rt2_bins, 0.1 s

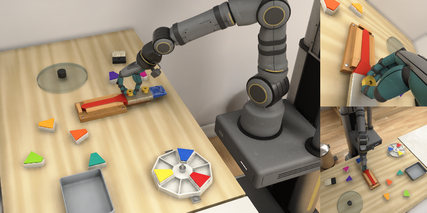R 452 -173 50, -1 0 -100, 87 -50 -1, 17, tips 13 26 104, 18 56 105, 3 56 105. Base. Camera 733 853 843, -27 -73 -63, -94 35 0

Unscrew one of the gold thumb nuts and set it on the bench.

0 128 128 128 127 128 154 248 128 128 128 128 128 128 128 128 128 128 128 128
